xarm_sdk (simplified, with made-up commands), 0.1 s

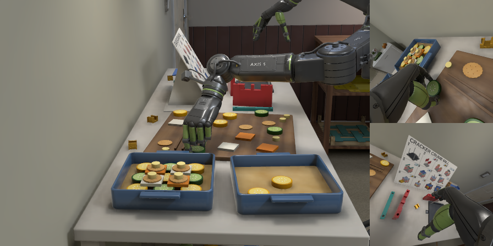R 421 70 1117, 0 0 -100, 100 0 0, 96, tips 15 -12 123, 21 106 124, 4 106 125, -13 107 122, -28 104 102. L 425 668 908, 0 -1 -100, -11 -99 1, 26, tips 15 -18 124, 16 -75 125, 6 -43 70, -10 -40 62, -21 -39 56. Base. Camera -110 1729 1367, 45 -84 -31, -88 -47 -2
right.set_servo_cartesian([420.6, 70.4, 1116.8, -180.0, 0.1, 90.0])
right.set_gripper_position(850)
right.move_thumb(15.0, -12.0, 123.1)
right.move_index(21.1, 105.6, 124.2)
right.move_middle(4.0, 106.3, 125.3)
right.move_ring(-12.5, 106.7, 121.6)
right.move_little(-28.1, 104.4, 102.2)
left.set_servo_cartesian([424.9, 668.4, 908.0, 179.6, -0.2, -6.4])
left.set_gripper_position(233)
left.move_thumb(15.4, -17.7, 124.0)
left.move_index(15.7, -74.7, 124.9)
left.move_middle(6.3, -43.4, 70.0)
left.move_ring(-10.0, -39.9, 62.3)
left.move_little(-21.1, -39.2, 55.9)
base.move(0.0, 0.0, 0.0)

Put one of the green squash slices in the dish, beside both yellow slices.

right.set_servo_cartesian([420.8, 70.5, 1116.8, -180.0, 0.0, 90.0])
right.move_thumb(14.9, -12.0, 123.1)
left.set_servo_cartesian([424.6, 668.7, 910.1, 179.7, -0.1, -6.4])
left.set_gripper_position(103)
left.move_thumb(15.7, -24.5, 123.2)
left.move_index(16.2, -69.2, 124.2)
left.move_middle(6.3, -43.4, 67.1)
left.move_ring(-10.0, -40.0, 59.7)
left.move_little(-20.5, -39.6, 54.0)
